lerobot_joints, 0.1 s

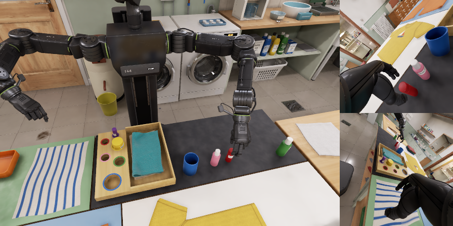R joints 76 111 -77 113 126 -67 -60, 332 -438 172, 0 0 -100, 57 82 0, 33, tips 13 8 104, 13 70 105, 6 37 62, -8 34 55, -18 33 50. L joints 100 61 -114 93 80 -40 23, 591 311 94, 0 0 -100, -96 27 0, 45, tips 13 -10 104, 20 -68 105, 6 -69 105, -9 -34 56, -18 -33 50. Torso joints 669. Base. Camera 974 -54 715, -71 18 -69, 23 97 2
{"right_j1.pos": 75.8, "right_j2.pos": 110.6, "right_j3.pos": -76.5, "right_j4.pos": 112.5, "right_j5.pos": 126.0, "right_j6.pos": -66.9, "right_j7.pos": -59.8, "right_grip.pos": 41, "right_thumb_x.pos": 12.7, "right_thumb_y.pos": 8.1, "right_thumb_z.pos": 104.4, "right_index_x.pos": 12.7, "right_index_y.pos": 70.4, "right_index_z.pos": 105.2, "right_middle_x.pos": 5.6, "right_middle_y.pos": 36.7, "right_middle_z.pos": 62.4, "right_ring_x.pos": -8.5, "right_ring_y.pos": 34.1, "right_ring_z.pos": 55.3, "right_little_x.pos": -18.2, "right_little_y.pos": 32.8, "right_little_z.pos": 50.2, "left_j1.pos": 99.6, "left_j2.pos": 61.0, "left_j3.pos": -113.5, "left_j4.pos": 92.7, "left_j5.pos": 80.2, "left_j6.pos": -39.5, "left_j7.pos": 22.5, "left_grip.pos": 56, "left_thumb_x.pos": 12.6, "left_thumb_y.pos": -10.5, "left_thumb_z.pos": 104.4, "left_index_x.pos": 20.1, "left_index_y.pos": -67.6, "left_index_z.pos": 105.1, "left_middle_x.pos": 5.6, "left_middle_y.pos": -68.8, "left_middle_z.pos": 105.0, "left_ring_x.pos": -8.6, "left_ring_y.pos": -33.5, "left_ring_z.pos": 55.6, "left_little_x.pos": -18.1, "left_little_y.pos": -32.8, "left_little_z.pos": 50.3, "t1.pos": 669.5, "forward.pos": 0.0, "left.pos": 0.0, "turn_left.pos": 0.0}

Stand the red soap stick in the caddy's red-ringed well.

{"right_j1.pos": 75.8, "right_j2.pos": 110.6, "right_j3.pos": -76.5, "right_j4.pos": 112.5, "right_j5.pos": 126.0, "right_j6.pos": -66.9, "right_j7.pos": -59.8, "right_grip.pos": 41, "right_thumb_x.pos": 12.8, "right_thumb_y.pos": 7.5, "right_thumb_z.pos": 104.5, "right_index_x.pos": 12.7, "right_index_y.pos": 70.7, "right_index_z.pos": 105.3, "right_middle_x.pos": 5.6, "right_middle_y.pos": 36.7, "right_middle_z.pos": 62.5, "right_ring_x.pos": -8.5, "right_ring_y.pos": 34.1, "right_ring_z.pos": 55.4, "right_little_x.pos": -17.9, "right_little_y.pos": 32.8, "right_little_z.pos": 50.3, "left_j1.pos": 97.0, "left_j2.pos": 60.2, "left_j3.pos": -113.9, "left_j4.pos": 91.8, "left_j5.pos": 78.2, "left_j6.pos": -37.0, "left_j7.pos": 23.9, "left_grip.pos": 46, "left_thumb_x.pos": 12.6, "left_thumb_y.pos": -14.5, "left_thumb_z.pos": 104.4, "left_index_x.pos": 20.1, "left_index_y.pos": -62.6, "left_index_z.pos": 105.1, "left_middle_x.pos": 5.6, "left_middle_y.pos": -63.8, "left_middle_z.pos": 105.0, "left_ring_x.pos": -8.7, "left_ring_y.pos": -33.9, "left_ring_z.pos": 55.2, "left_little_x.pos": -17.8, "left_little_y.pos": -32.9, "left_little_z.pos": 50.3, "t1.pos": 669.5, "forward.pos": 0.0, "left.pos": 0.0, "turn_left.pos": 0.0}
